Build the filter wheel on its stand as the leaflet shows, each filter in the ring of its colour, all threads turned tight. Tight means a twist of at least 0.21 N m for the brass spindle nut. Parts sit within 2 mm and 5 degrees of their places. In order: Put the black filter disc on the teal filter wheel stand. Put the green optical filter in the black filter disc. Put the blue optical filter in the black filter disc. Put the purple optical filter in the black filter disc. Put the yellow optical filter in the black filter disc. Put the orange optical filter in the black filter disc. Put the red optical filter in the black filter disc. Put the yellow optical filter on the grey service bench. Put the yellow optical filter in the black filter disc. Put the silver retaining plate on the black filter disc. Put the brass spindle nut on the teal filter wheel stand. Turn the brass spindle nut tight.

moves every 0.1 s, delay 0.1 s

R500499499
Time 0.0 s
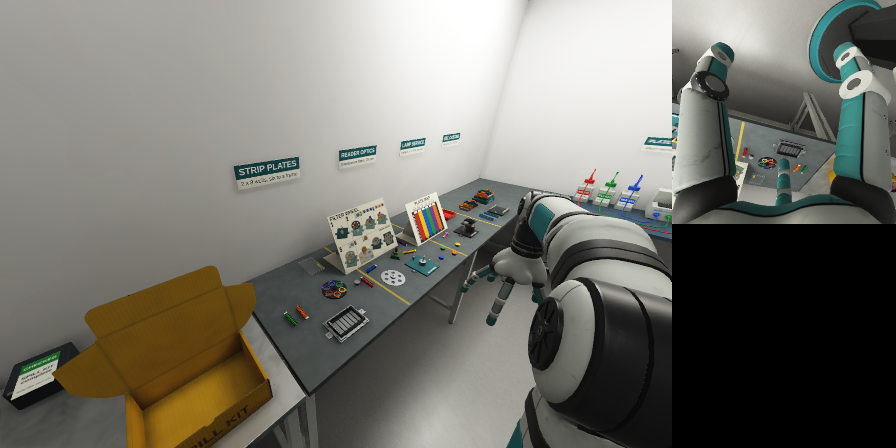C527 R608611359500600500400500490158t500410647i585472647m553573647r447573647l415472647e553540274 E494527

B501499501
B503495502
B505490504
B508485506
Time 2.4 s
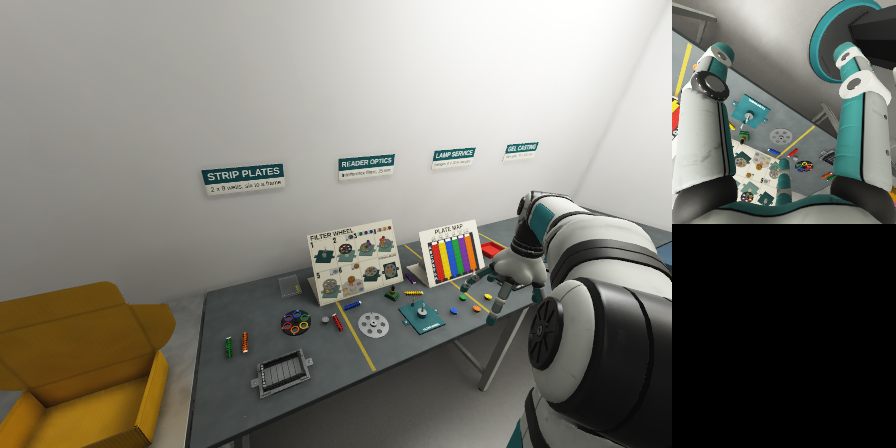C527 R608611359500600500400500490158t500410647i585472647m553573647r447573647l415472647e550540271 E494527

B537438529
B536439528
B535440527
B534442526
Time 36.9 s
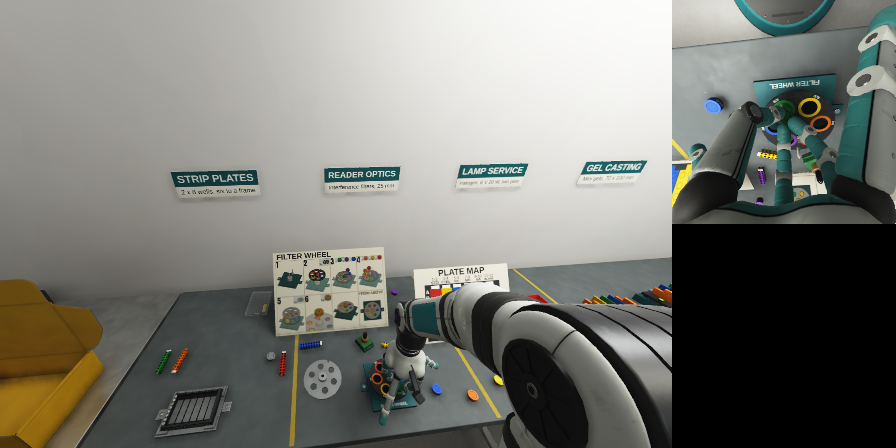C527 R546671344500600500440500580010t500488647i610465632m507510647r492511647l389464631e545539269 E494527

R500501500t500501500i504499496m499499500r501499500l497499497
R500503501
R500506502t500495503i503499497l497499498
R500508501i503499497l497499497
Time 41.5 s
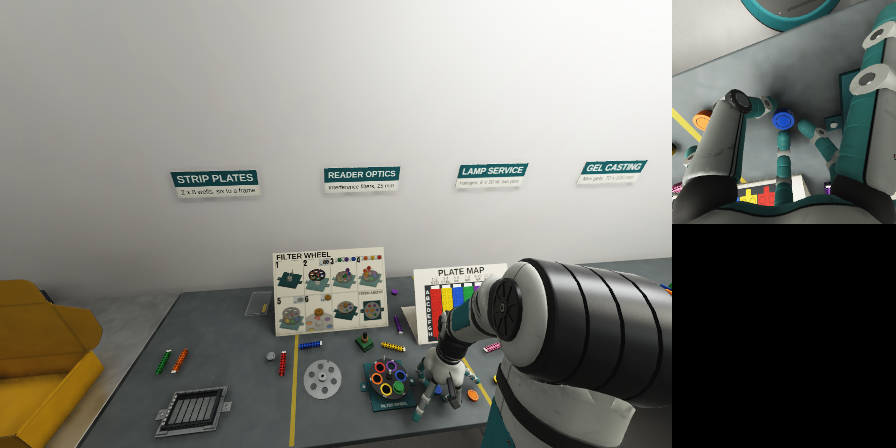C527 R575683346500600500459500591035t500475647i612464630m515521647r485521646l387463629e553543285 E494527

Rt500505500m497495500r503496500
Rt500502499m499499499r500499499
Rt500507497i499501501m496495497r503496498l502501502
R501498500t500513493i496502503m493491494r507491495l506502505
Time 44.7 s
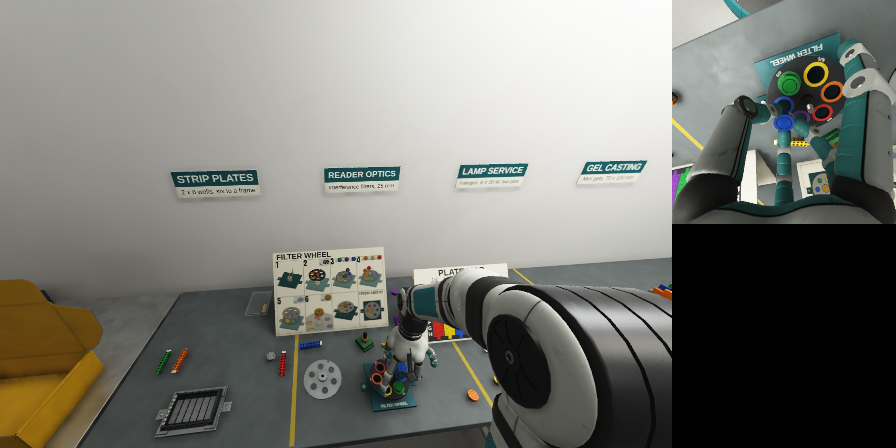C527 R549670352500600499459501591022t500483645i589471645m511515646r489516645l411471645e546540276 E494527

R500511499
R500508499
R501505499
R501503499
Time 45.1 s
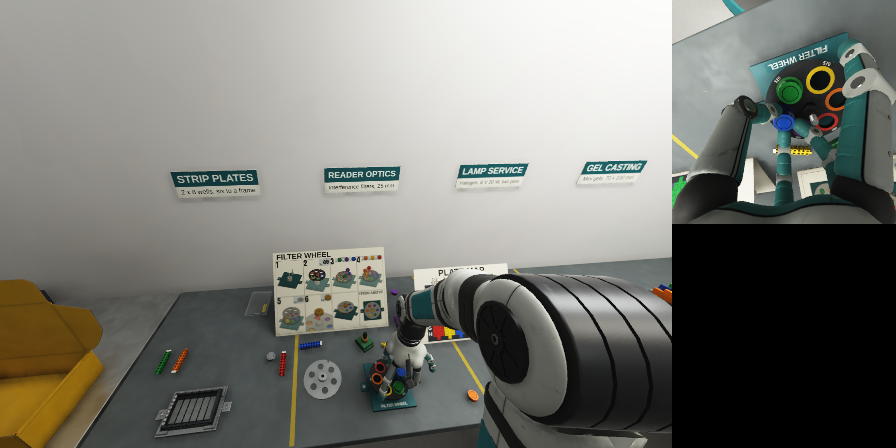C527 R549674352500600500459500591022t500483645i589471645m511515646r489516645l411471645e546541279 E494527

R501502499
Rt500516491m490488492
hold
hold
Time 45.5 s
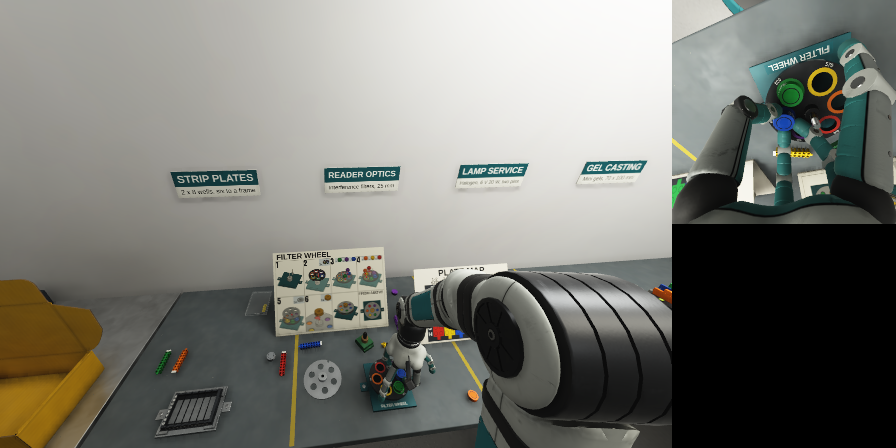C527 R550675352500600500459500591022t500483645i589471645m511515646r489516645l411471645e546541280 E494527

Rt500508496m495494497r505493496
Rt500500499m501500500r501500500
Rt500499500r500501500
Rm500501500r500501500
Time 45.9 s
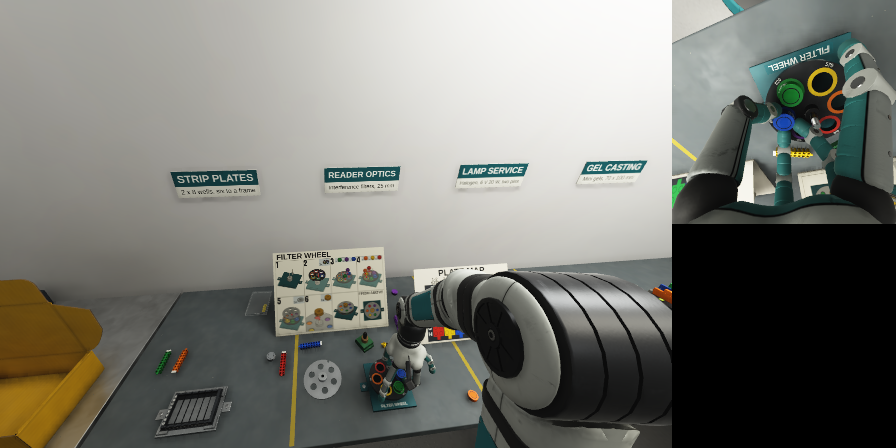C527 R550675352500600500459500591023t500482646i589471645m512516646r488517646l411471645e546541280 E494527

Rt500500499m500501499r499501499
Rt500499500i502499499l498499499
Rt500498500m501502500r499501500
Rt500498500
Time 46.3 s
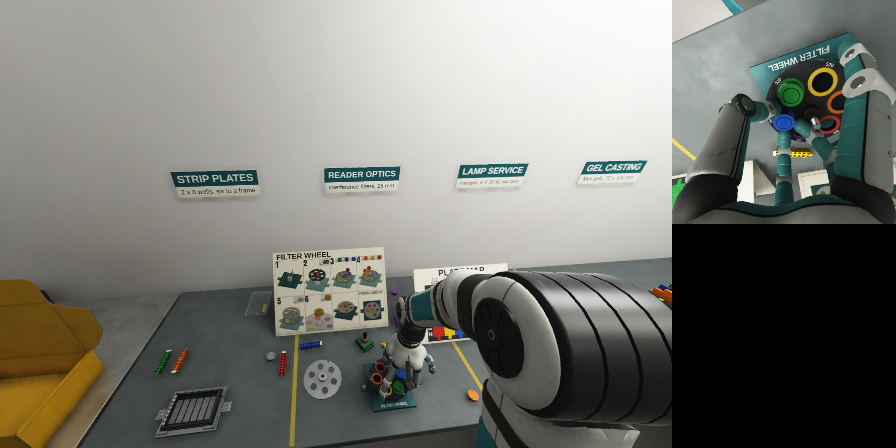C527 R550675352500600500459500591026t500480646i589471645m512517646r487518645l411471645e546541280 E494527

Rt500498500i505499498m501501500l496499498
Rt500498500i513496493m501501500l489497494
R500498500i516495490m501501501l487496492
R500494500t500498501i513496491m501501501r499501501l485495490
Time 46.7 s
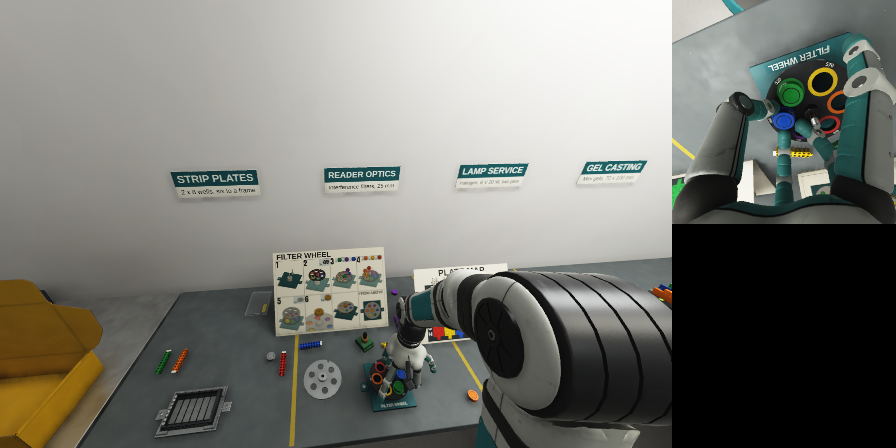C527 R550675352500600500459500591030t500478646i595469642m513519646r487519646l405469642e546541279 E494527

R501490499i510497492l488496491
R501488499i507498494l492497493
R501491499i505498496l495498496
hold
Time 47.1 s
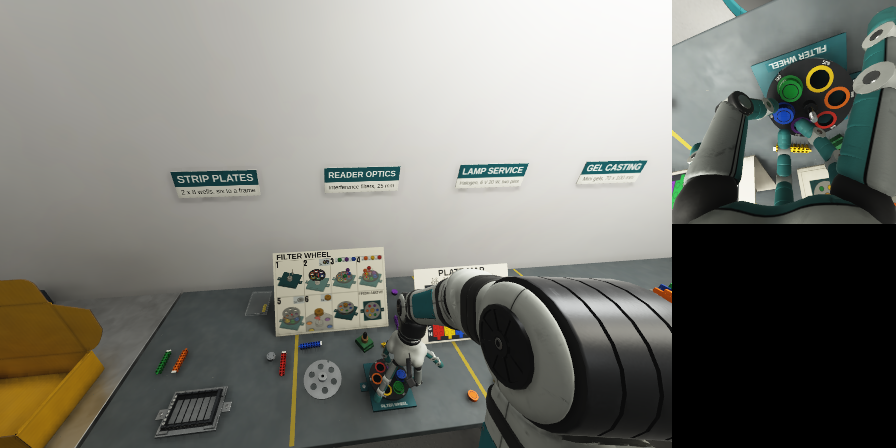C527 R549672352500600500459500591032t500476647i610465632m514520647r486520647l390464632e546540277 E494527

hold
hold
Rt500504500m498497500r502497500
Rt500507500m496494500r504494500
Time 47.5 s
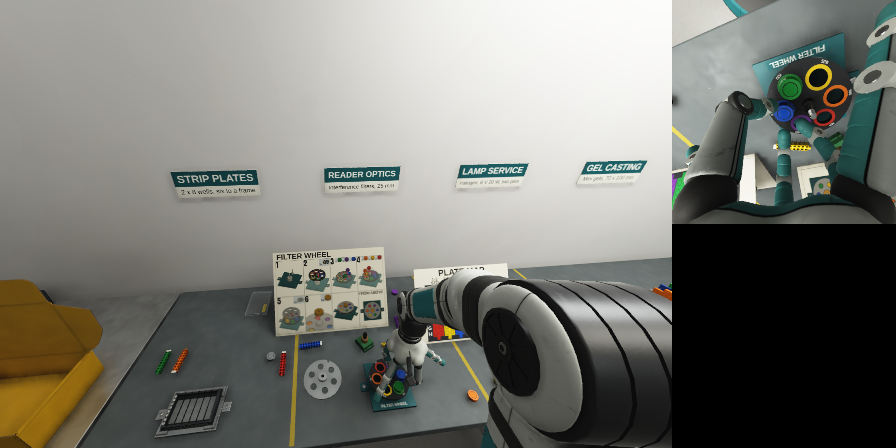C527 R549671352500600500459500591032t500476647i613463629m514520647r486520647l387463629e546540276 E494527

Rt500510500m494492500r506491500
Rt500506500m497496500r503495500
Rt500506500m496495500r503495500
Rt500504498m498497498r502497498
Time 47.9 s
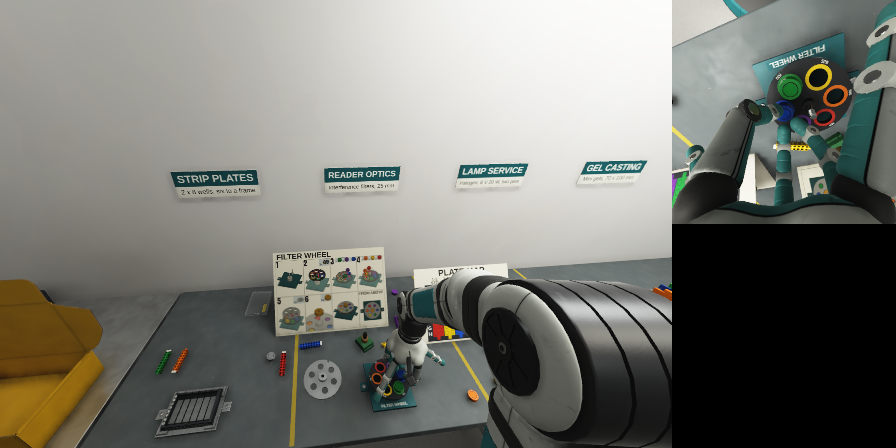C527 R549671352500600500459500591015t500485647i613463629m510513647r491513647l387463629e546540276 E494527

Rt500514492i498501502m492489493r508489493l502501502
Rt500501500i500500499m499498500r501498500l500500499
R501500500t500507497i499501501m495494497r505494497l501500501
R501503500t500507496i494502505m494494495r506494495l505502504
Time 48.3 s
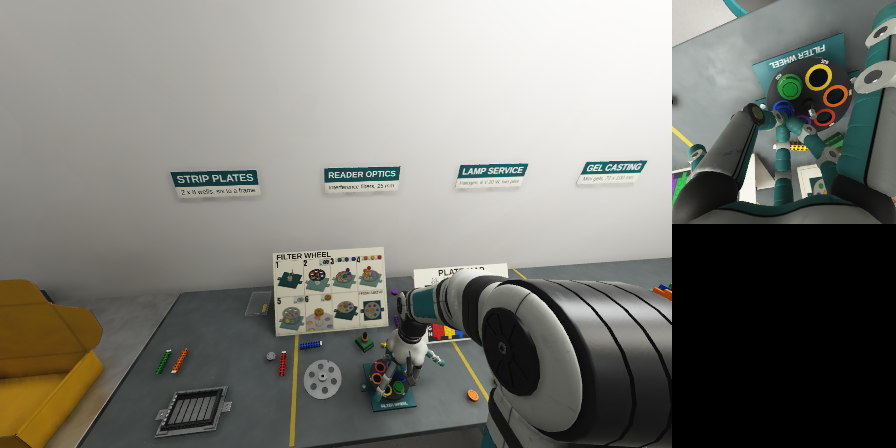C527 R549671352500600500459500591003t500492644i611464630m507508645r493507645l389464631e546540276 E494527

R500506500t500498501i501500499m499501500r501500500l498499498
R500508500t500494503i502499498m500503502r499503502
R501507500m500503502
R501506499t500497502
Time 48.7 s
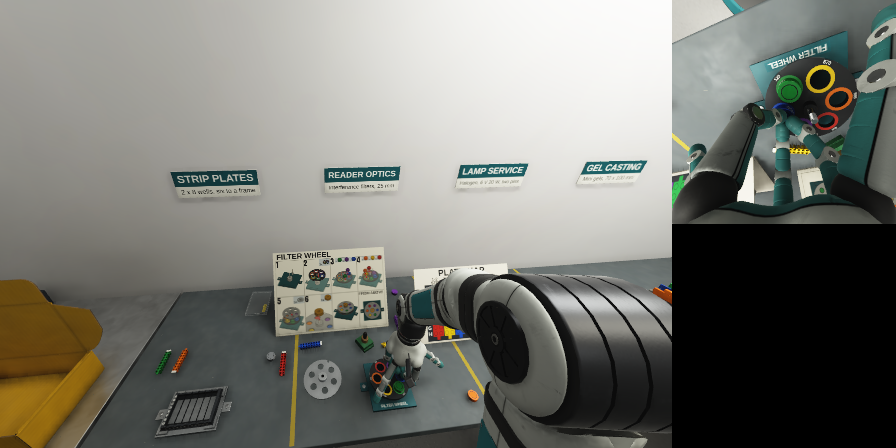C527 R549673352500600500459500591002t500491645i611464630m507506645r493506645l389464630e546541278 E494527

R501507499t500497502m500504502r500504502l499500499
Rr500505502
R501503499t500496503m500505503
R501497499m500506503r500506503
R501489499t500495503m500506503r500506503
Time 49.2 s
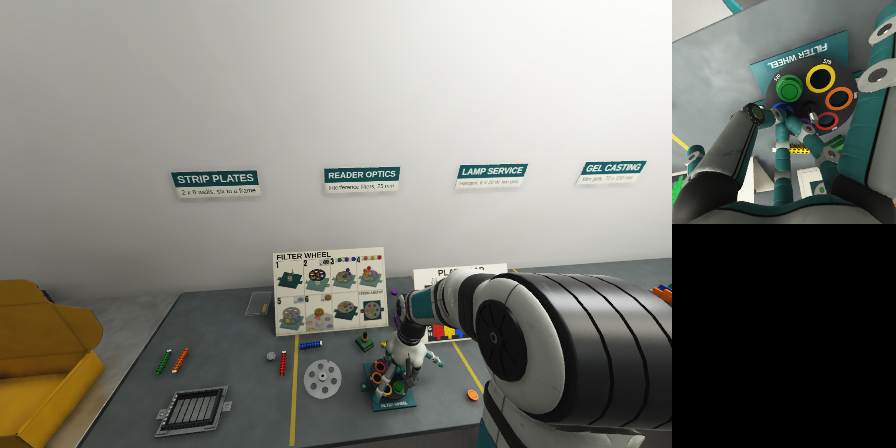C527 R549673353500600500459500591003t500491645i612464629m507506645r493507645l387463629e546541279 E494527

R501481499t500497501r501502501
R501476499t500500499m500499499r501499499
R501475500t500502499r501498499
R500481500t500502499
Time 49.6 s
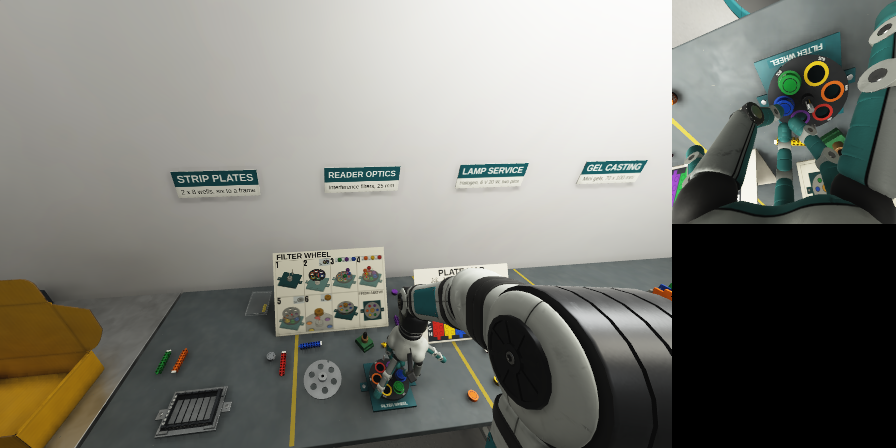C527 R550666352500600500459500591011t500487648i612464629m507512648r493512648l387463629e546540273 E494527

R500491499m499499499
Rm499499500r500499499
hold
hold
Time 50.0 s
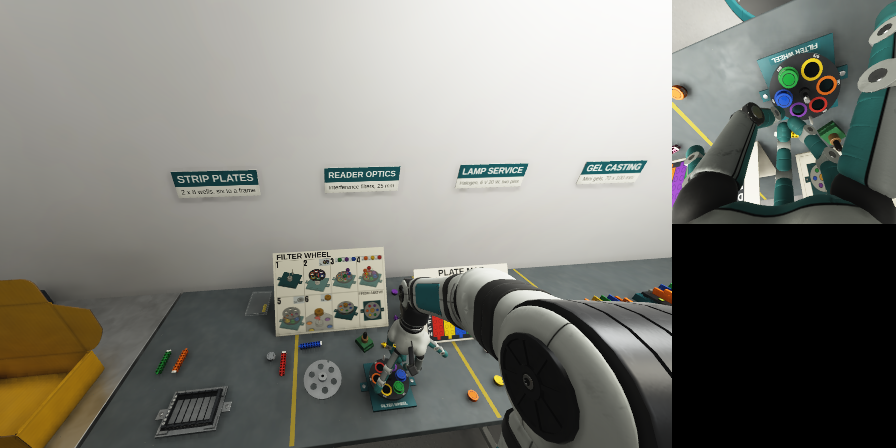C527 R549662352500600500459500591008t500488647i612464629m507510647r493510647l387463629e545539270 E494527

B500497500
Rr501500500 B501488500
B502475501
B503461501
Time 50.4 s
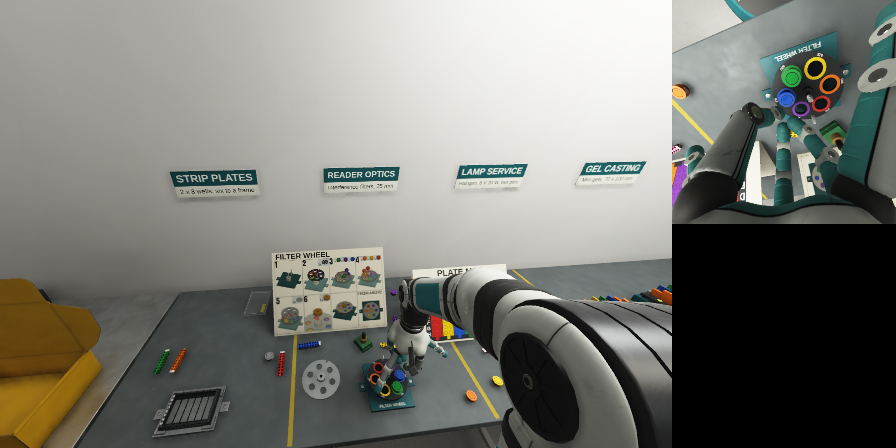C527 R550661352501600500459501591008t500489647i612464629m507509647r492510647l387463629e546539270 E494527

R504500500500500501500 B504451502
B504443502
R500499500 B505439502
B505438502
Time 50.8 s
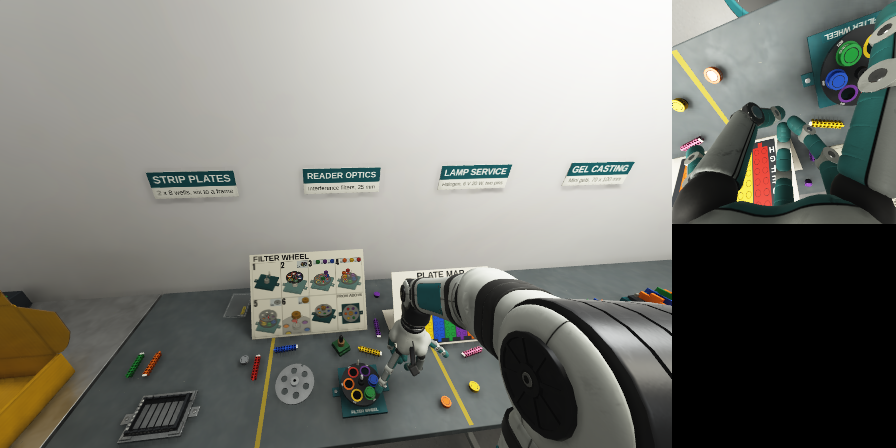C527 R550662352500600500459500591008t500489647i612464629m507510647r493510647l387463629e543539269 E494527

B505441502
B504446501
B503453501
B503463501
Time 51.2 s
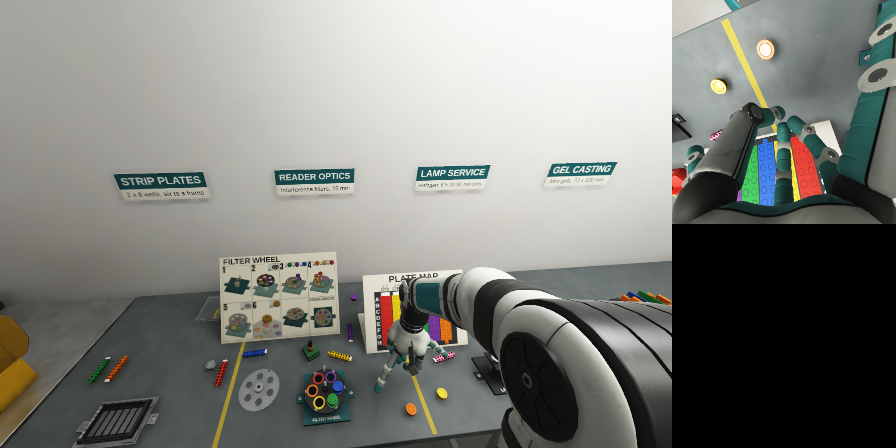C527 R549662352500600500459500591008t500489647i612464629m507510647r493510647l387463629e542539269 E494527

B502476501
B501489500
hold
hold
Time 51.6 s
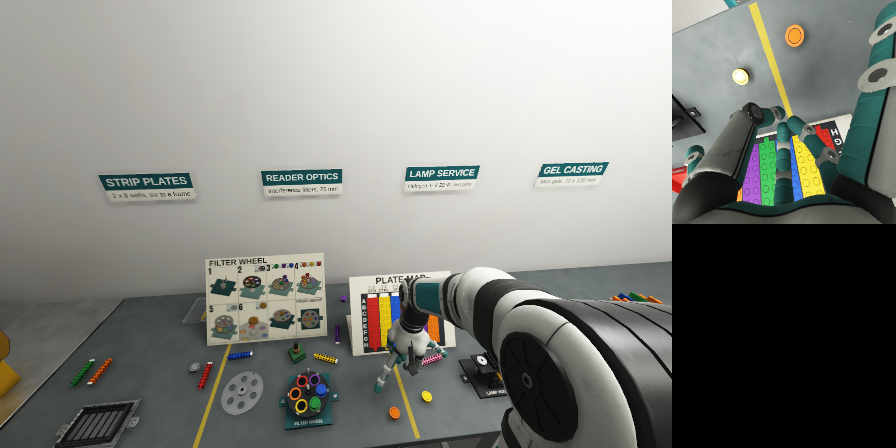C527 R549662352500600500459500591008t500489647i612464629m507510647r493510647l387463629e545539270 E494527

hold
hold
hold
hold
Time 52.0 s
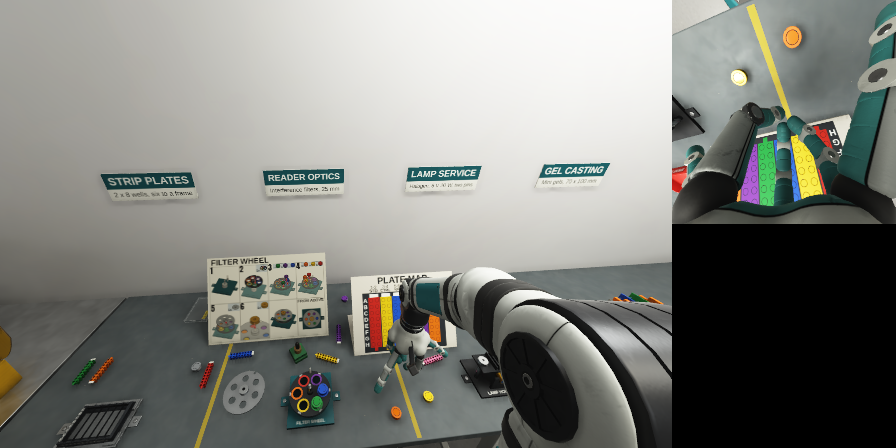C527 R549661352500600500459500591008t500489647i612464629m507510647r493510647l387463629e546539270 E494527

hold
hold
R501496499e500497500
R501490499e500491500
R501483500e500484500
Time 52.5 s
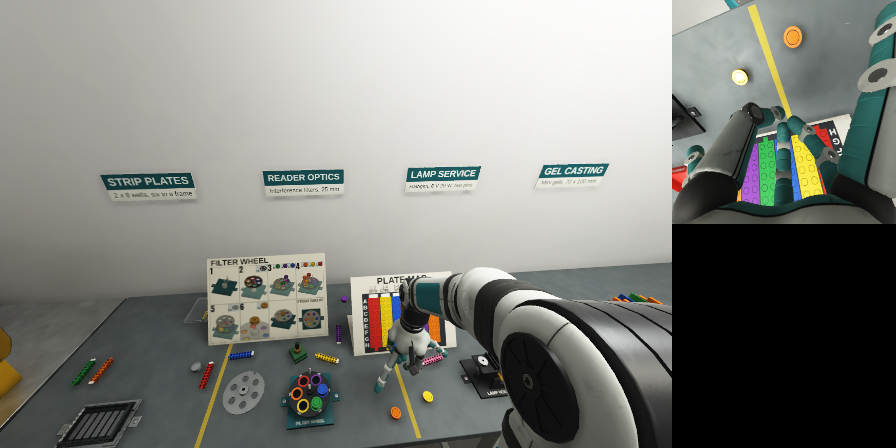C527 R550661352500600500459500591008t500489647i612464629m507510647r493510647l387463629e546540270 E494527

R501477500e500480499
R500474499e500479497
R500476499e500479498
R501478499e500479500
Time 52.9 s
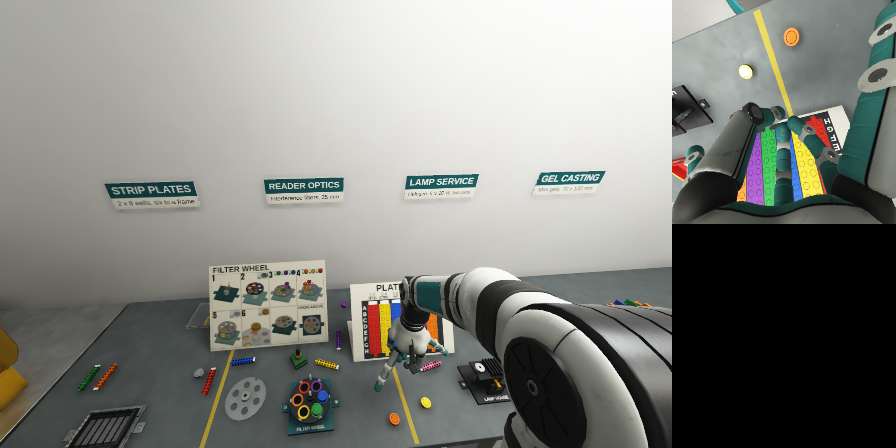C527 R549660352500600500459500591008t500489647i612463629m507510647r493510647l387463629e545540269 E494527

R501478500e500479500
R501480500e500480501
R501481499e500480501
R501480499e500480501
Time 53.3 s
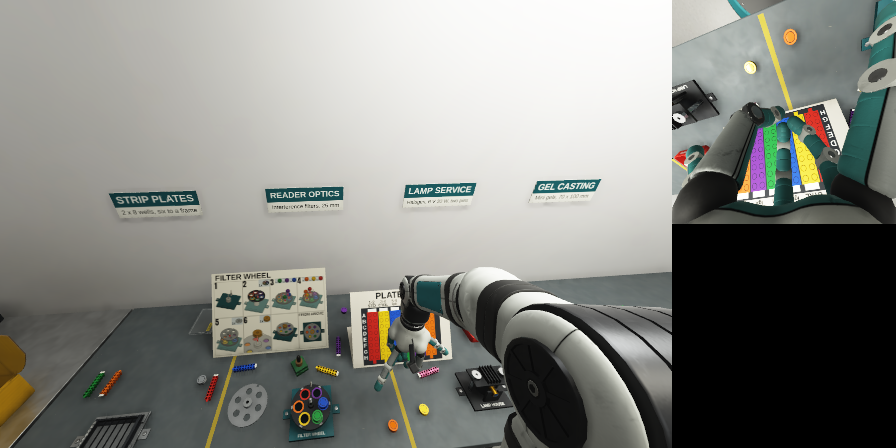C527 R549660352500600500459500591008t500489647i612464629m507510647r493510647l387463629e545540269 E494527

R501479499e500480500
R501483499e500480502
R501490499e500484505
hold
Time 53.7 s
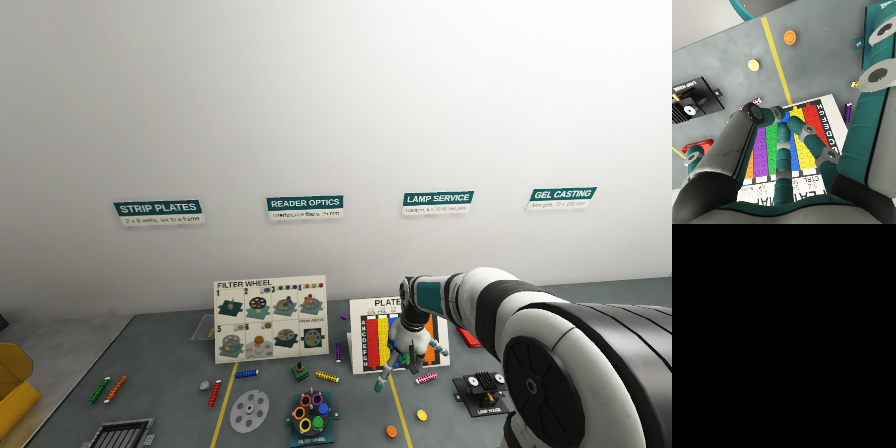C527 R550661352500600500459500591008t500489647i612463629m507510647r493510647l387463629e546539270 E494527

R500499500
hold
hold
hold
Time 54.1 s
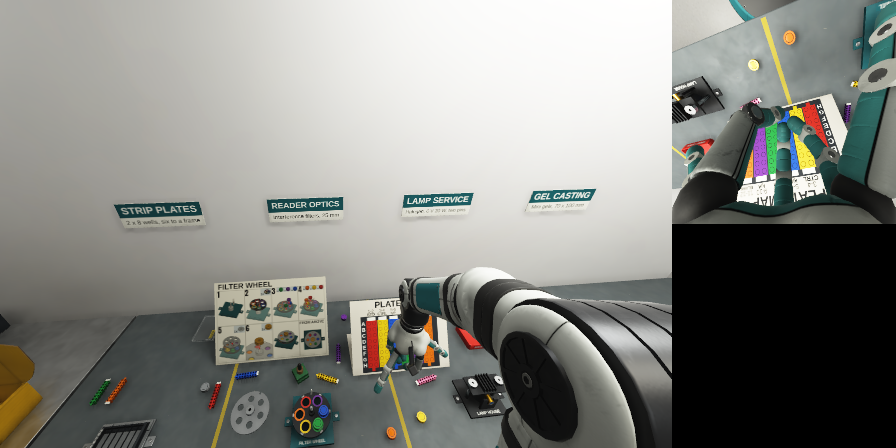C527 R549662352500600500459500591008t500489647i612463629m507510647r493510647l387463629e546539270 E494527

R500495512t500497500m501502500r499502500
R498492525t500493500m503505500r497505500
R497489537t500491500m505508500r495508500
R496486545t500489500m507509500r494509500
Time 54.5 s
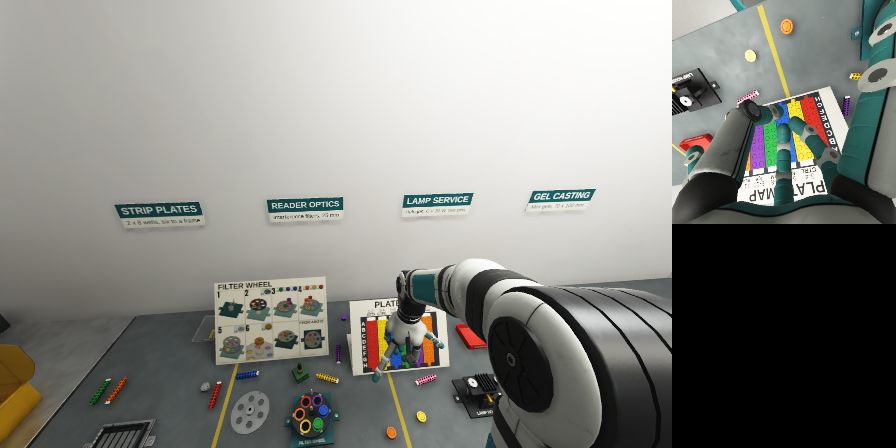C527 R549659360500600499459500591015t500484647i612463629m509512647r491512647l387463629e546540274 E494527

R496485550t500491500m506509500r494508500
R496485552t500494500
R496484553
R496484552m501501500
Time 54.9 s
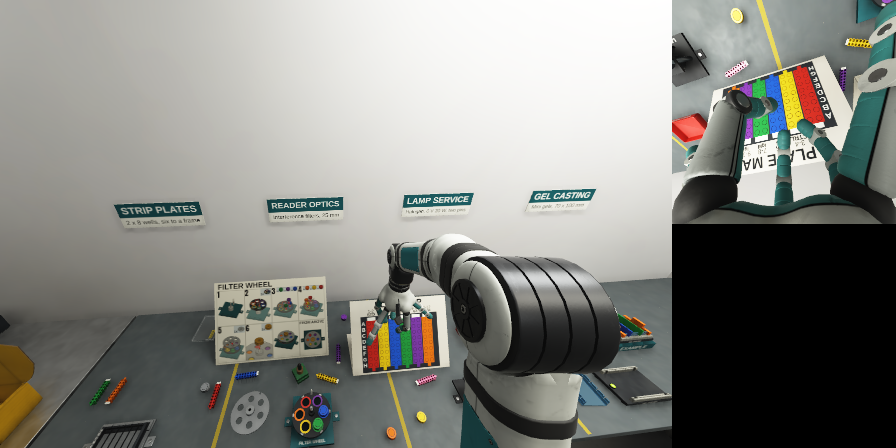C527 R547653382500600499459501591036t500474647i612463629m515521647r485521647l387463629e546544289 E494527

R496484552
R496486552
R495491553
R493498553
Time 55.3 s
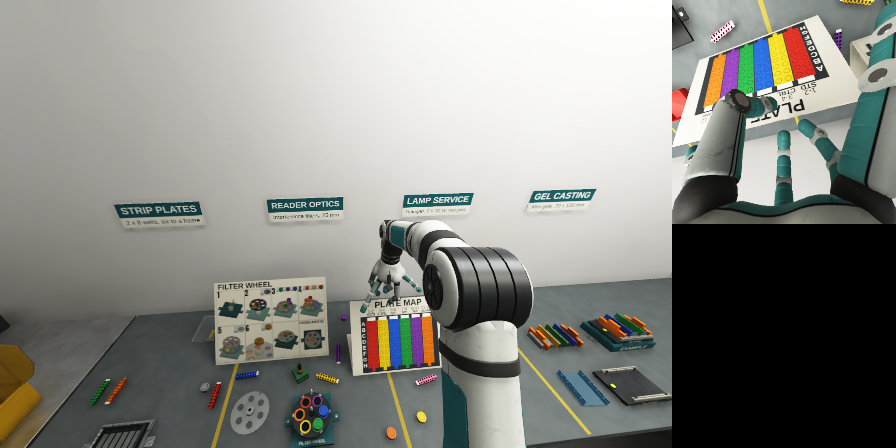C527 R544647405500600499459501591037t500473647i612463629m516522647r484521647l387463629e545552306 E494527

R491508551
R490517549
R489527544
R488534538
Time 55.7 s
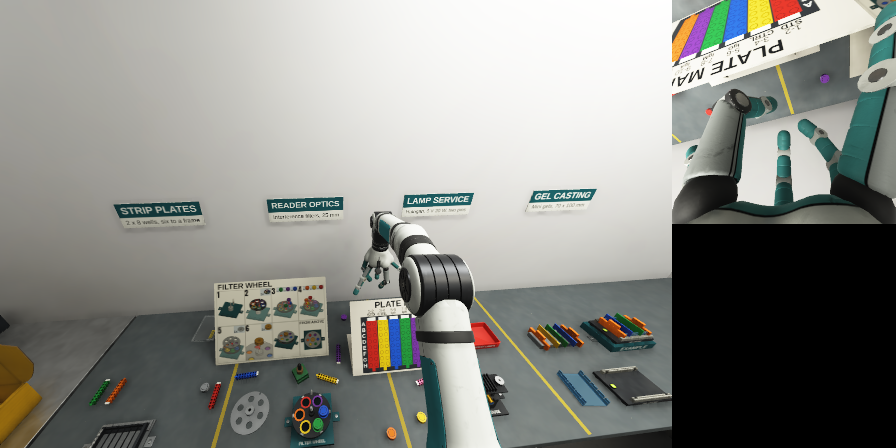C527 R540652427500600499459501591037t500473647i612463629m516522647r484521647l387463629e543568325 E494527

R486540532
R483543527
R479544520502501500500
R475544513
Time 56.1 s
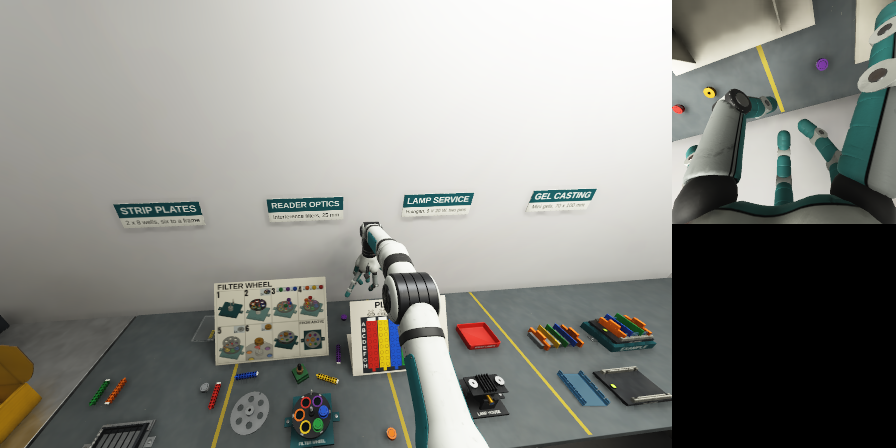C527 R533670440500600499459501591037t500473647i612463629m516522647r484521647l387463629e540589339 E494527

R469542502
R466540492
R466535486
R470532485
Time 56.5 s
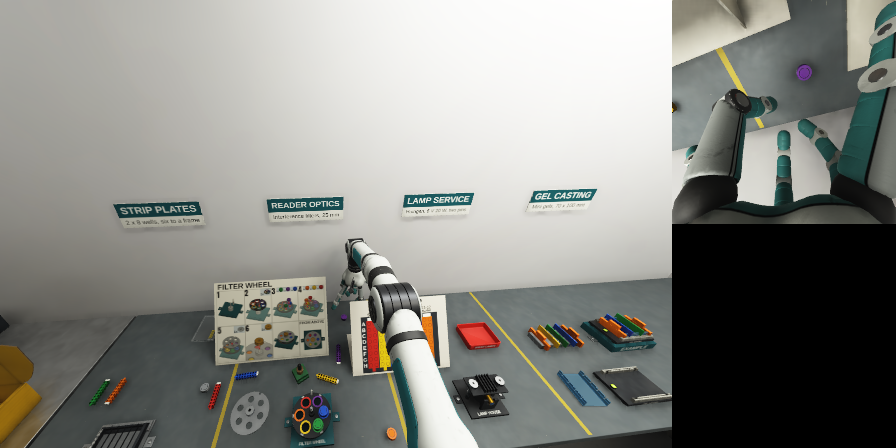C527 R519689441500600500460500591037t500473647i612463629m516522647r484521647l387463629e534600343 E494527

R479527489
R488523493
R496512496
R500503497
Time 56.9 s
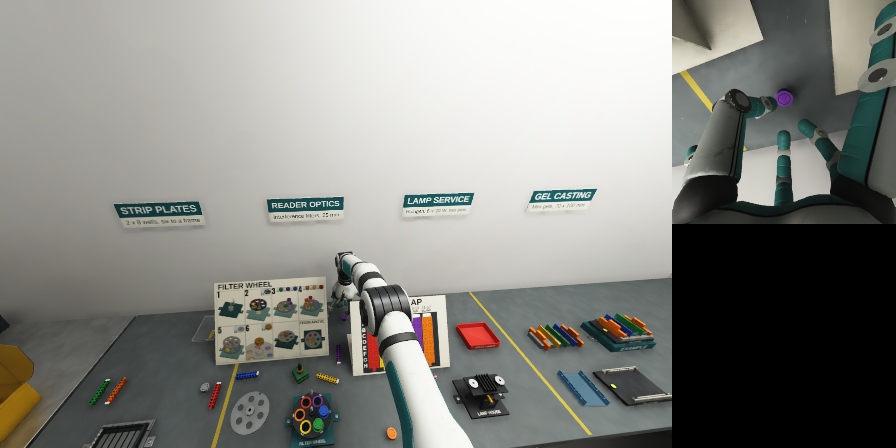C527 R511701437500600500460500591037t500473647i612463629m516522647r484521647l387463629e529602343 E494527

hold
hold
R501498500
hold
R501502498
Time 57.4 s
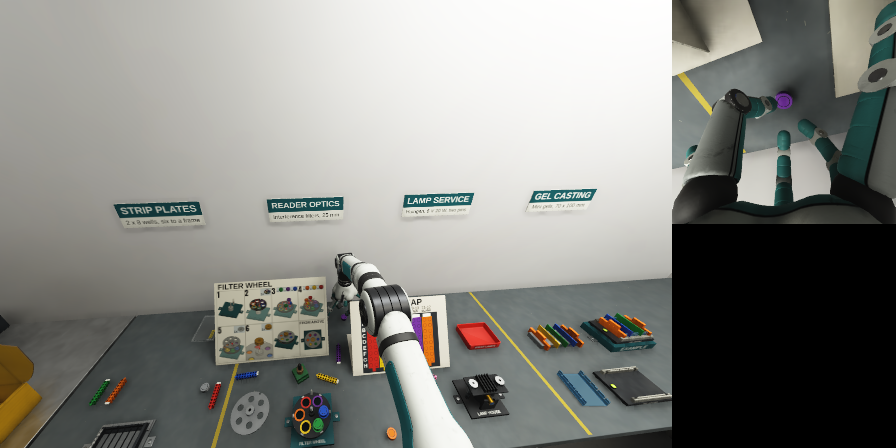C527 R511701437500600500460500591037t500473647i612463629m516522647r484521647l387463629e529602343 E494527

R500507497
R500512497
R500516497
R501516497
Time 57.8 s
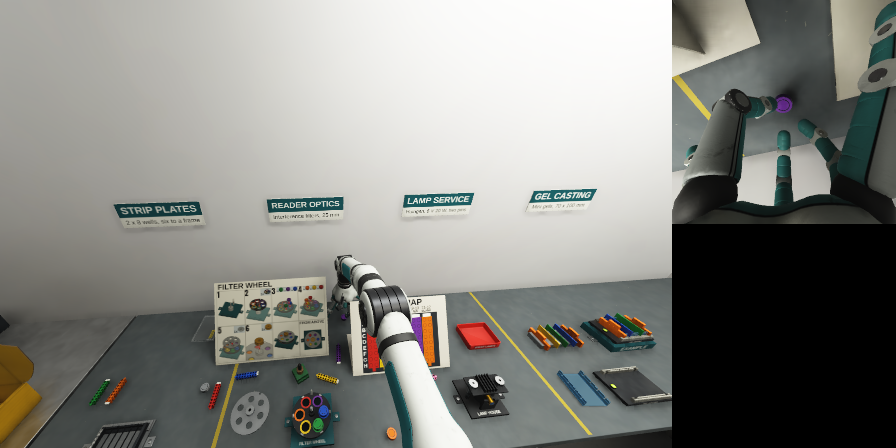C527 R511705436500600500460500591037t500473647i612463629m516522647r484521647l387463629e529604343 E494527

R501512498
R501508498
R501506498
R501503499
